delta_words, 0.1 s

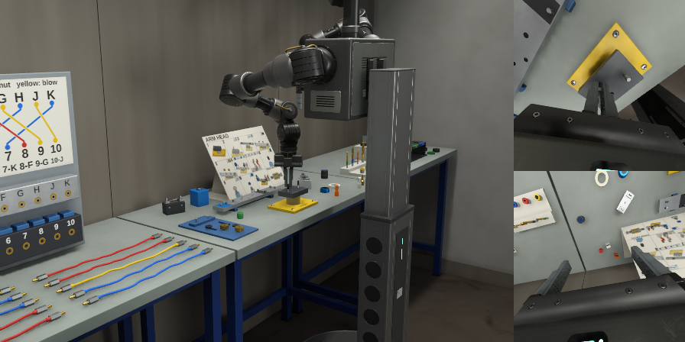R 233 251 2530, 0 100 0, -61 0 -79, 110. L 121 518 2080, 0 100 0, 99 0 -14, 7. Base. Camera 613, 0 22 98, 100 1 0

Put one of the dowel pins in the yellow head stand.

R right 0 L down 1 tipaway 0 close 6 B500500500
